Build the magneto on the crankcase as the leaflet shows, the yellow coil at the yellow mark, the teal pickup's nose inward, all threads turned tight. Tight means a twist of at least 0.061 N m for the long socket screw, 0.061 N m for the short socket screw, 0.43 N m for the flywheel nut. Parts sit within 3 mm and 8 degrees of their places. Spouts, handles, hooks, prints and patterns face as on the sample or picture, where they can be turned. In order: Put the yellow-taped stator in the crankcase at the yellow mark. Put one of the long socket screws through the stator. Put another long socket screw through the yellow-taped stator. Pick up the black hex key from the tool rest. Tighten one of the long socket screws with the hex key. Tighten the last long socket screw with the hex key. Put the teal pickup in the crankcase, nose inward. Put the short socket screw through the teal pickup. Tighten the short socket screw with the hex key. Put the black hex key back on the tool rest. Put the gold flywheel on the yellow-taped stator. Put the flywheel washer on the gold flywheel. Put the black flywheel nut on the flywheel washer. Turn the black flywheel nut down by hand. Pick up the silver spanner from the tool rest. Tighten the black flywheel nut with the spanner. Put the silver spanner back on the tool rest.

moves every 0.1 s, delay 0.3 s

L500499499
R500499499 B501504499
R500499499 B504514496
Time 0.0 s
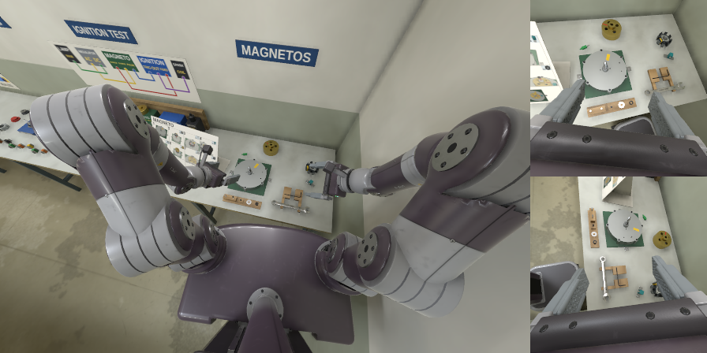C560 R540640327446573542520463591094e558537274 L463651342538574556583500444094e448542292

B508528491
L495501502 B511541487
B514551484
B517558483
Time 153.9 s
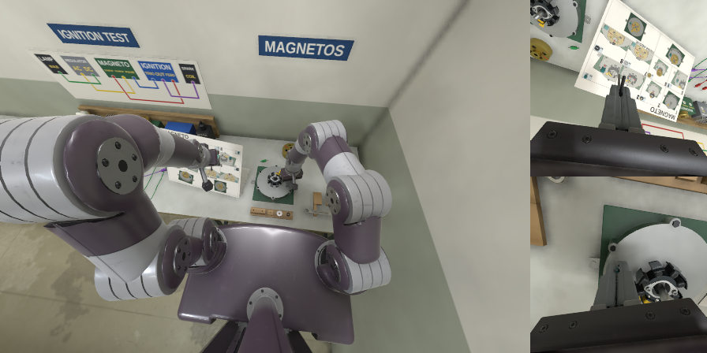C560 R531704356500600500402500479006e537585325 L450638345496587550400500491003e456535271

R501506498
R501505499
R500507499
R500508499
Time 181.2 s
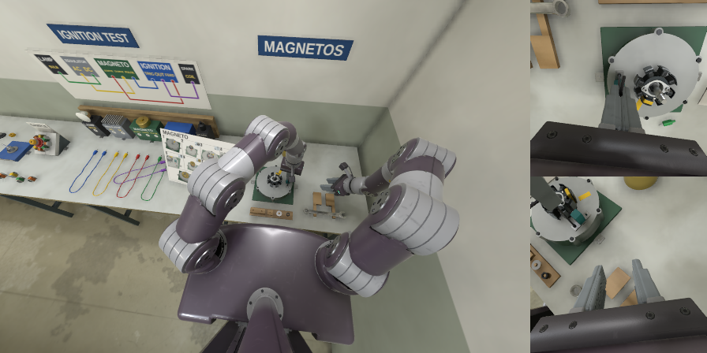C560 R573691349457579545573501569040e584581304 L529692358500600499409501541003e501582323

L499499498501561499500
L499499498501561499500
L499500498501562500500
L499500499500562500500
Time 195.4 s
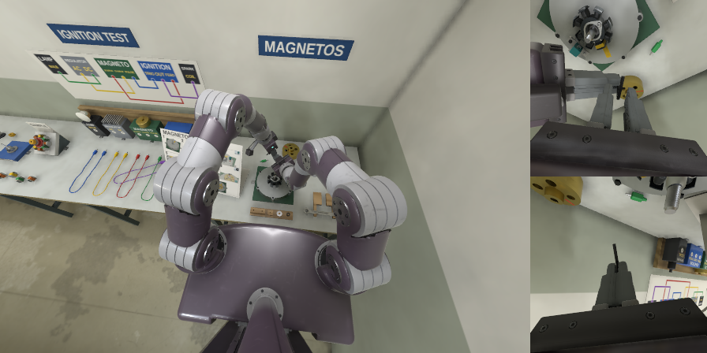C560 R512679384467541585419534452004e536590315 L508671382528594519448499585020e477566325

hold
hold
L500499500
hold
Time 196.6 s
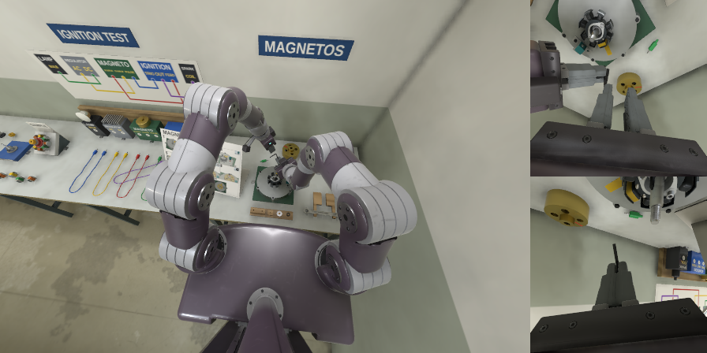C560 R519681375476560576413521456004e538578311 L505663380528594519448499585020e474560322

R546515468471527504500
R547516469471527504500
R546517470472528504500
R545518472473529503500
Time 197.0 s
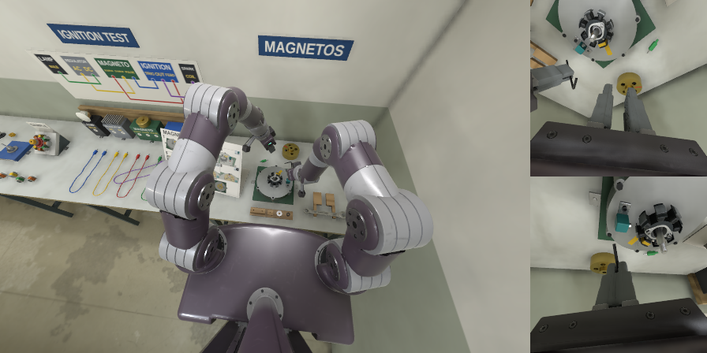C560 R538687361494587550401502484004e545571311 L505663380528594519448499585020e474560322

R542518475476530505500
R537517479480532506500
R529515482485534508500
R522513486489536509500
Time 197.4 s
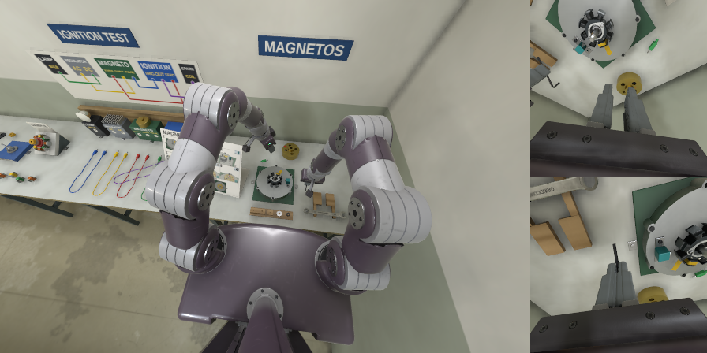C560 R556694350500599514403497524004e556574316 L505663380528594519448498585020e474560322

R517512489492537510500
R515512491493537510500
R513513492493537511500
R512514493494536512500
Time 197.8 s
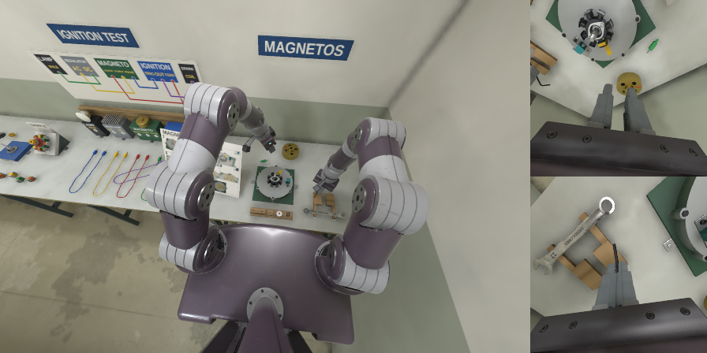C560 R566700343491600496423496563004e565579319 L505663380528594519448498585020e474560321

R511515494494535513500
R509515495495534513500
R506514497496528511500
R503511498497520508500
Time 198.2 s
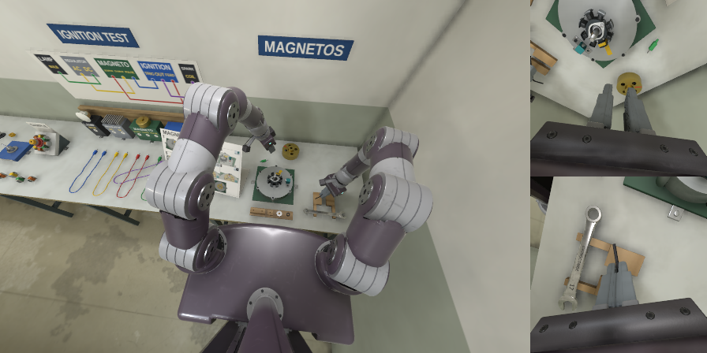C560 R573707340470595496473495596004e581589317 L505663380528594519448498585020e474560322

R500506499498512505500
hold
R499499499
hold
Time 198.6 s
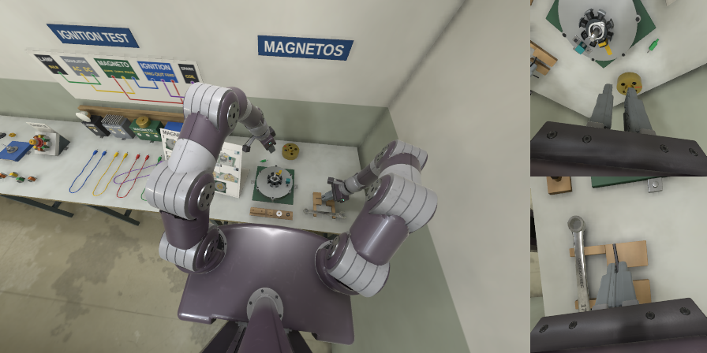C560 R575713339456589504510500600004e588597315 L505663380528594519448498585020e474560322

hold
R500503499
R500508498501500500500
R500511497
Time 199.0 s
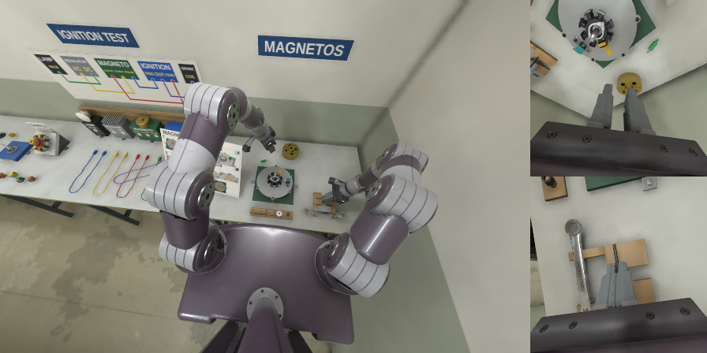C560 R576713339455589505512500599004e588597315 L505663380528594519448498585020e474560322

R500512497501500499500
R500510498
R499506499
hold
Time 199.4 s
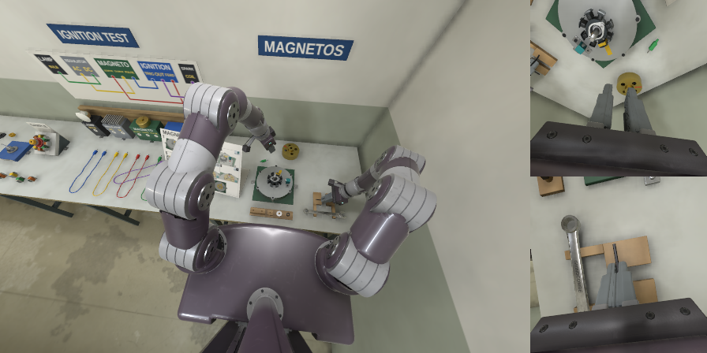C560 R576717338455589506512499599004e589601315 L505663380528594519448498585020e474560322

R499500499
hold
hold
R499499499500500500519
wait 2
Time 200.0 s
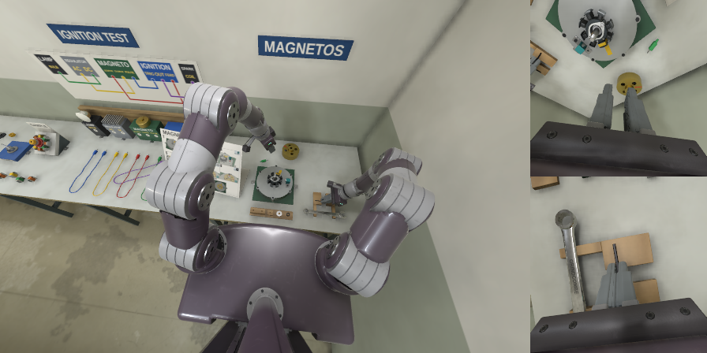C560 R576719338456589506512499599004e589602315 L505663380528594519448498585020e474560322

hold
hold
hold
hold
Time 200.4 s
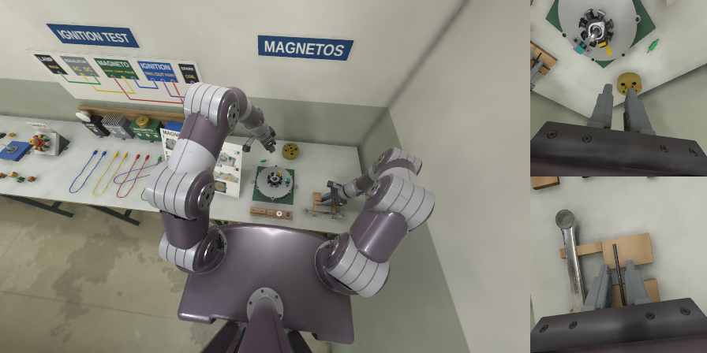C560 R576719338455589506512499599023e589602315 L505663380528594519448498585020e474560322

hold
R498499500
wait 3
R500494499500501500500 L499494499
R501487499500503501500 L499490499
R501477501501509503500 L499487498
R500469504501517505500 L499488498
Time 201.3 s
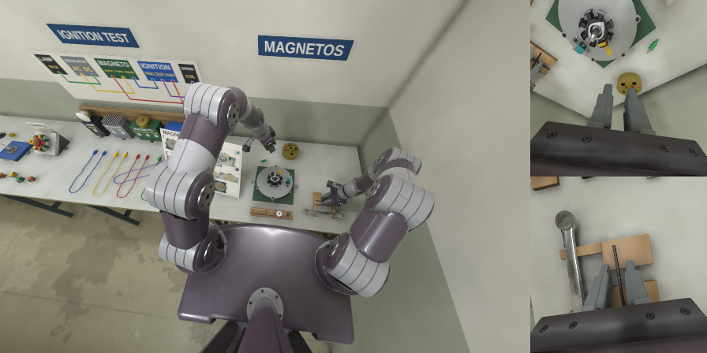C560 R576719338455589506512499599023e589602315 L505663380528594519448498585020e474560321

R498464509502525506500 L499492499
R495462513503529508518
R493462517504531508500
R493464519504529508500 L499499499
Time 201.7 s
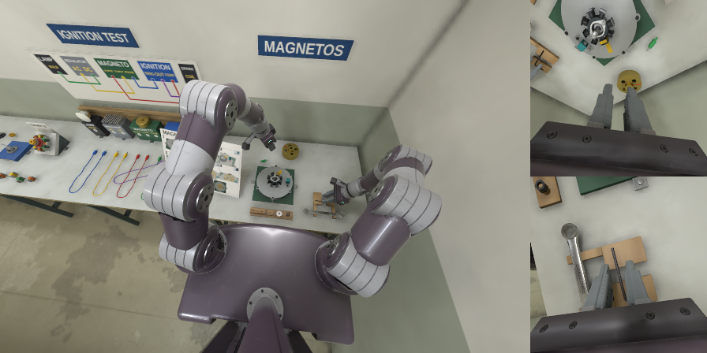C560 R576709340453587515529499596023e590592311 L505658380528594519448498585020e473558320

R494473516503522506500
R495482512502515504500
R497491506
R499496502501502501500
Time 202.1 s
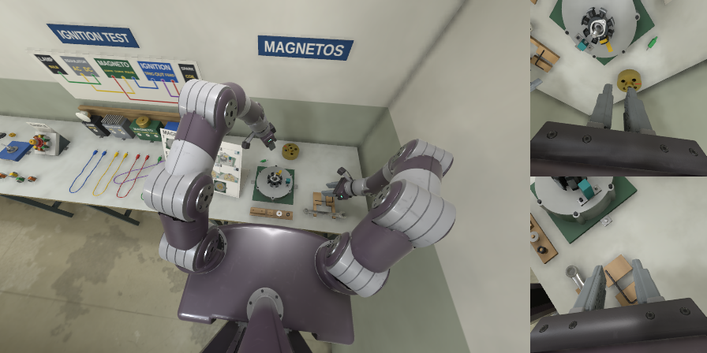C560 R574694347456581539566500575041e586582305 L505658380528594519448498585020e473558320

hold
hold
hold
hold
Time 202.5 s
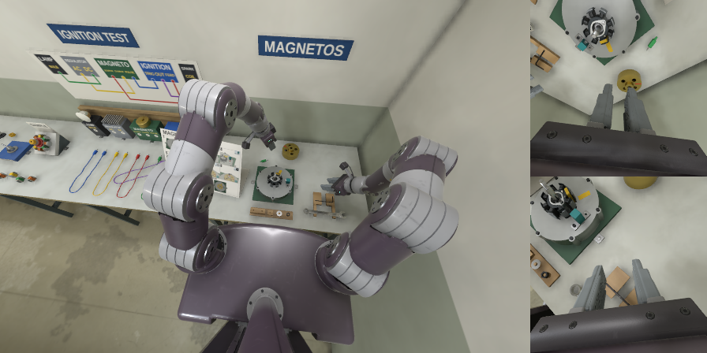C560 R573691349457579544573501569041e585580305 L505658380528594519448498585020e473558320

hold
L498499499
hold
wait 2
B504498500
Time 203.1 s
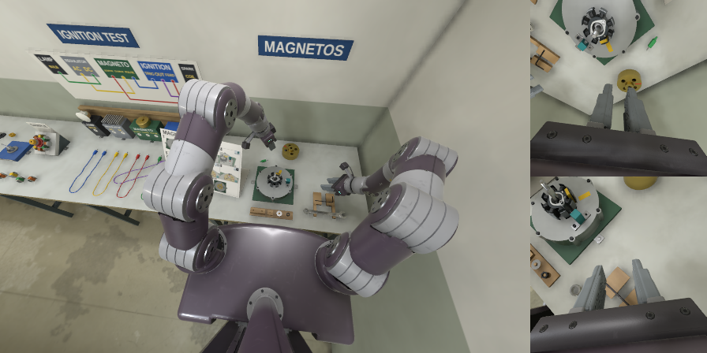C560 R573691349457579544573501569041e585580305 L505658380528594519448498585020e473558320

B514492500
R500500500 B528484500
B540478500
B546474500
B546474500
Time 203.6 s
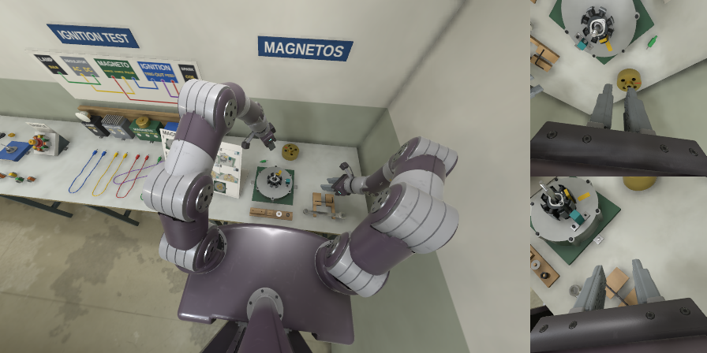C560 R574690351458579545573500569041e588581309 L506657381529594519448498585020e476558324

B538478500
B525486500
B511495500
hold
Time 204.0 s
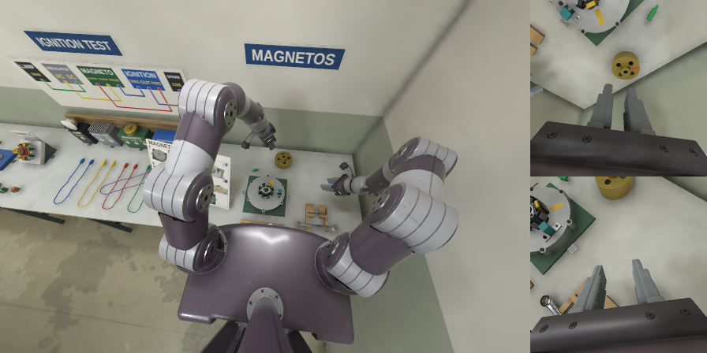C560 R573692349457579544573501569041e585581305 L504659380528594518448499585020e473558320

hold
hold
hold
hold
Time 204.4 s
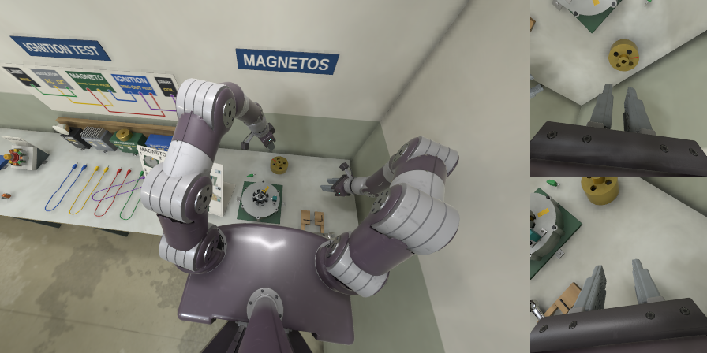C560 R573691349457579545573500569041e585580304 L504658380528594519448498585020e473557319

hold
hold
hold
hold
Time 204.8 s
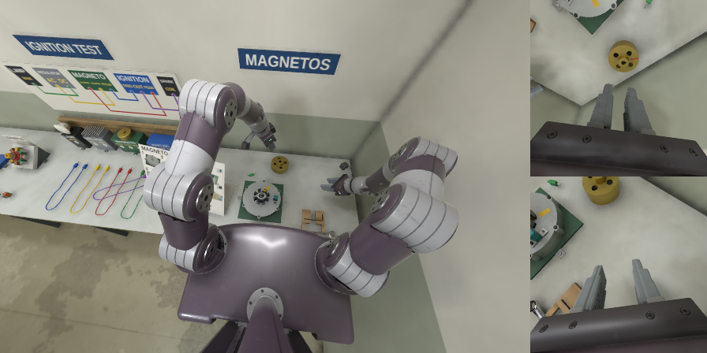C560 R573692349457579544572501569041e585581304 L505658380528594519448499585020e473558319

L500499500500499500500
L503499502499495500500
L507501504498489500500
L512512507495481502500
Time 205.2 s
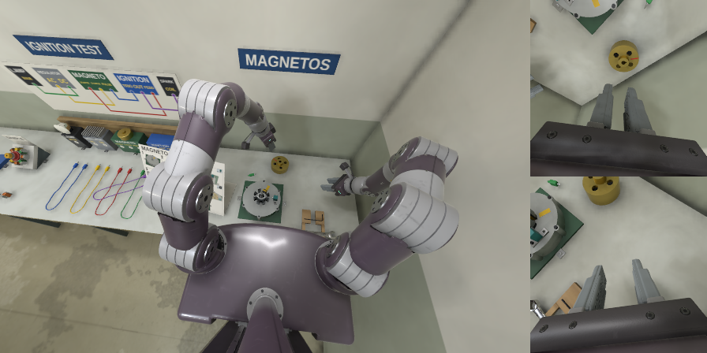C560 R573691349457579544573501569041e585581305 L505658380528594519448498585020e473558320

L517526509493474503540
L518537511493470503500
L517543511494468503500
L514545511497467503500
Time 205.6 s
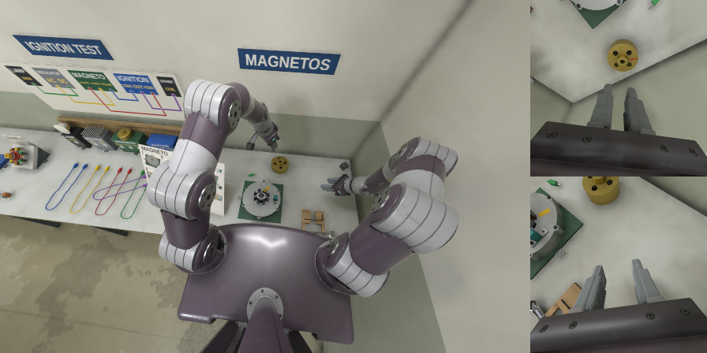C560 R573691349457579544573500569041e585580305 L509661383523596519432501573020e479562324

L512546510499466503500
L510546509502466502500
L508544510503468501500
L505535508504474500500
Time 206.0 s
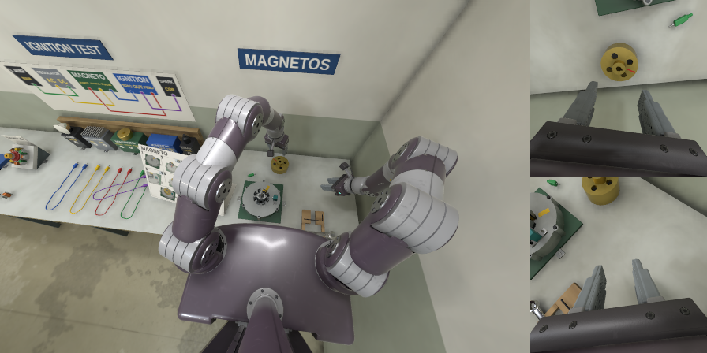C560 R573691349457579544573501569041e585580304 L516679388509598519406502535060e489579331

L502524505504482500500
L499511502503490500500
hold
L499499499
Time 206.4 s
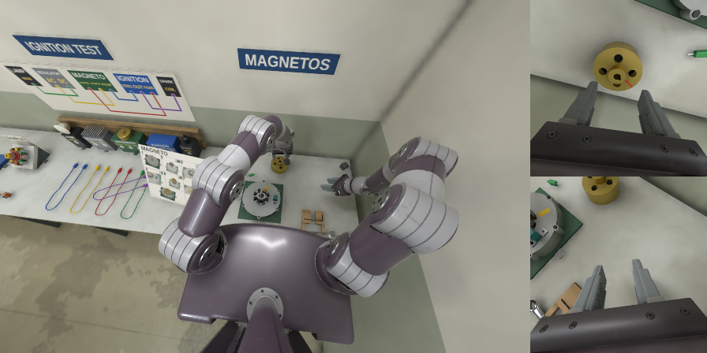C560 R573691349457579544573501569041e585580304 L519696392498597524400500494060e495594333

hold
L499500500
L500504501
L500510502
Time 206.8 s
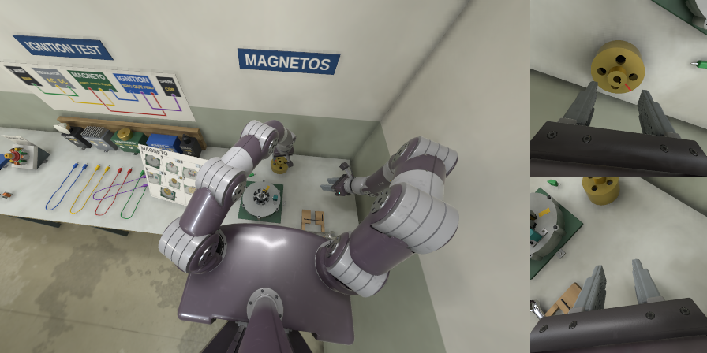C560 R573691349457579544573501569041e585580305 L519698393497597526401500488060e496595333

L500518504
L499523506
L499524506
L499521505
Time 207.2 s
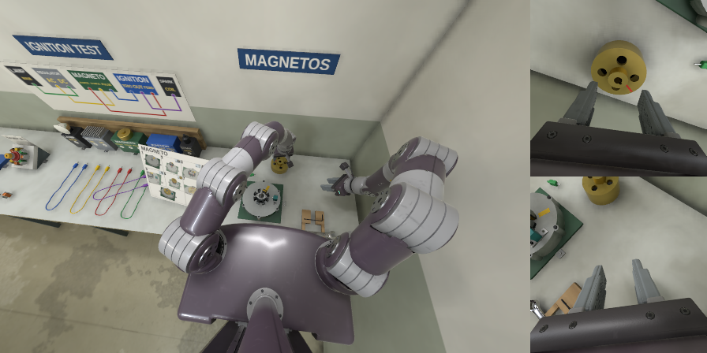C560 R573691349457579544573501569041e585580305 L519701393497597526401500488060e496600334

L499514503
L498508501
hold
L499500500
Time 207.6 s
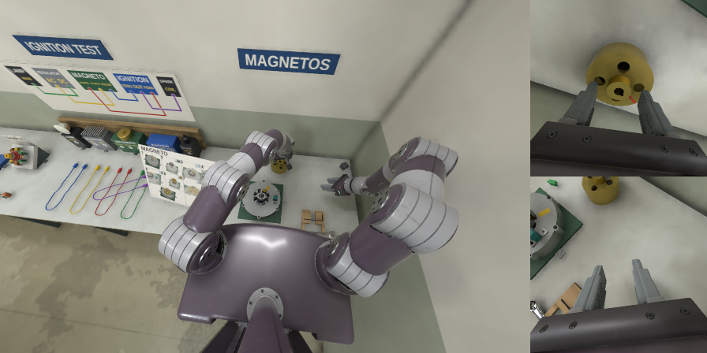C560 R573691349457579544573501569041e585580304 L520710396497597526401500488060e496610335

hold
L499499499500500500460
L499499499500500500460
L499499499500500500460
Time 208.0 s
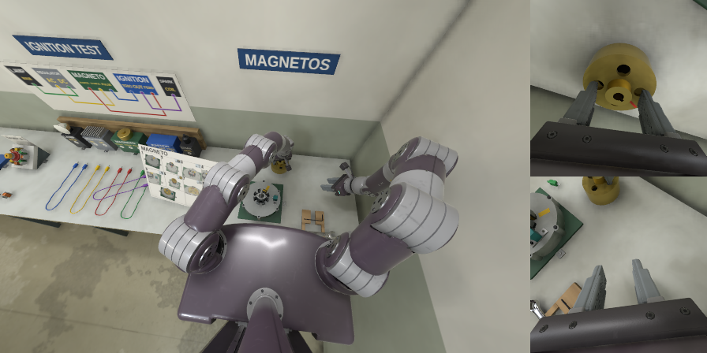C560 R573691349457579544573501569041e585580305 L519712397497597526401500488060e496611335

L499499499500500500466
hold
hold
L499493499500502500500
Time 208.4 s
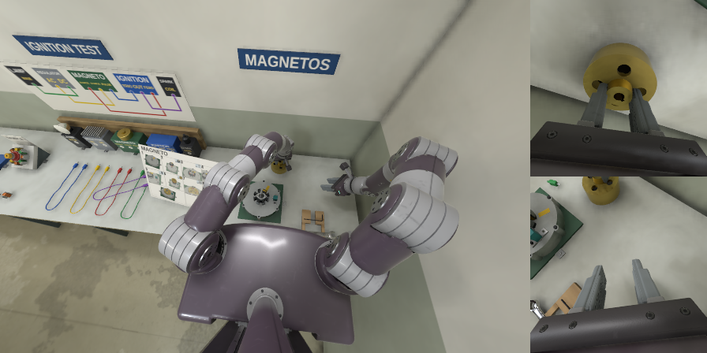C560 R573691349457579544573501569041e585580305 L519712397497597526401500488035e496611335

L499487499500504500500
L499478499500509500500
L500471497501514499500
L499467494501518499500
L498468493501520500500
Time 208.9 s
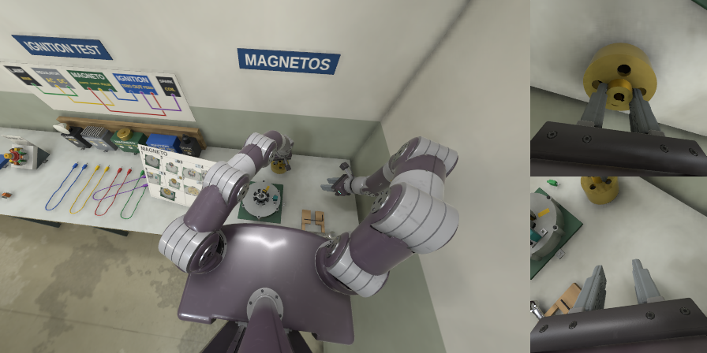C560 R573691349457579544572501569041e585580304 L519709396498597525400499495035e495607335

L498472491500522500500
L498474490500524500500
L497473489501525500500
L496472488501525500500
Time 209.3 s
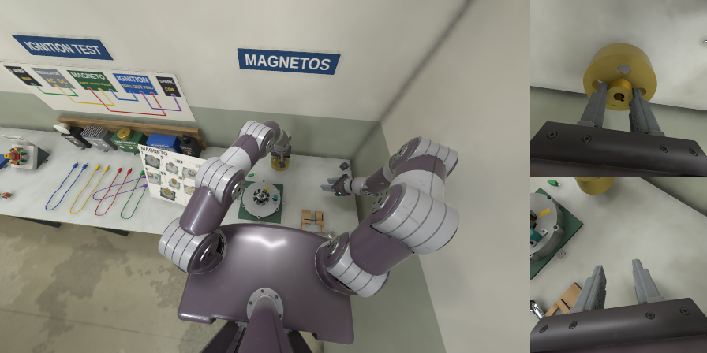C560 R573691349457579544572501569041e585580304 L519699393506597525403500524035e493594334

L496472486501526500500
L496472485500526500500
L496472484500526500500
L496473485501526499500
